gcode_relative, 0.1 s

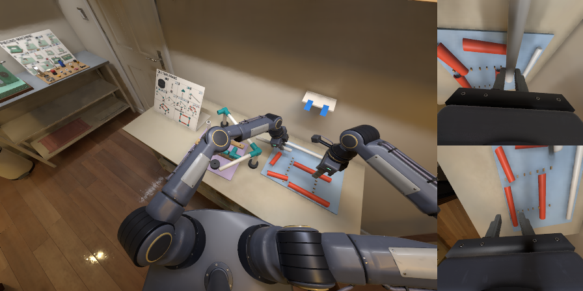R 363 -379 211, -1 0 -100, 83 -57 -1, 39. L 565 -301 101, 4 -52 -85, 90 -36 26, 19. Base. Camera 46 5 775, 58 7 -81, 11 -99 0

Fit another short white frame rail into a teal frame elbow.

T1 G91 G1 X4.0 Y8.5 Z0.1 A0.0 B0.1 C-2.5 S41.5
T2 G91 G1 X0.4 Y3.9 Z8.8 A0.0 B0.1 C1.0 S0.0
M100 (base) 0.1 0.2 0.0
